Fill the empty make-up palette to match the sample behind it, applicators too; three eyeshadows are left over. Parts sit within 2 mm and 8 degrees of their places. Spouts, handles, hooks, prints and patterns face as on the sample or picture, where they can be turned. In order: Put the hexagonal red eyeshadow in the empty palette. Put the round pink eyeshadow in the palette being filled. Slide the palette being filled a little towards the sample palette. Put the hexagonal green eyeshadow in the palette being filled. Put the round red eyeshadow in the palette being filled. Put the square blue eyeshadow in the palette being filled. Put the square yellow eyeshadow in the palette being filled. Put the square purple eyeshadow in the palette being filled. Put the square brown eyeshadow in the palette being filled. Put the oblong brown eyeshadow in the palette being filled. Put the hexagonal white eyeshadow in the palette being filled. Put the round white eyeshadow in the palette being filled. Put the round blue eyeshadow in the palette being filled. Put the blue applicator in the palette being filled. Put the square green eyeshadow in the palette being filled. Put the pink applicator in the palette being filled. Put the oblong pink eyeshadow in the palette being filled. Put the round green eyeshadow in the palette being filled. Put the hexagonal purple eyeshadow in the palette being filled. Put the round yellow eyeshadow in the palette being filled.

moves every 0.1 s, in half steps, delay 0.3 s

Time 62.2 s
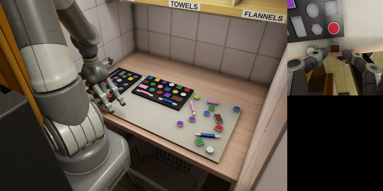C539 R445650433501600499572498430033t500471676i530624657m500527678r470624657e438507369

R500526500
R500526500
R501522499t500505499m500496500
R501512499t500506499m500495500
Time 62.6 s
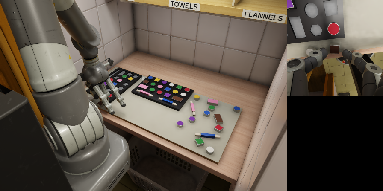C539 R445653433501600499572498430033t500471676i530624657m500527678r470624657e437508371

R500504500t500506500
R500502500t500505500m500495500
Rt500505500m500495500
Rt500502499m500498499
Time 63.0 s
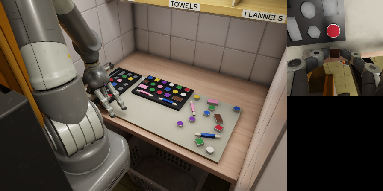C539 R445656433501600499572498430026t500475676i530624657m500523678r470624657e435509374

R501500499t500502499i500495504m500497499r500495504
R501490499i500493506r500493506
R500476500t500503499i500493506m500495499r500493506
R503468508i500494505r500494505
R511468521500498500500
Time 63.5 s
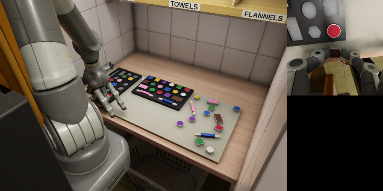C539 R445656433501600499572498430023t500476676i530622659m500522678r470622659e436509373

R519474539500496500500
R529480554500494500500
R537488572500494500500
R542494584500494500500
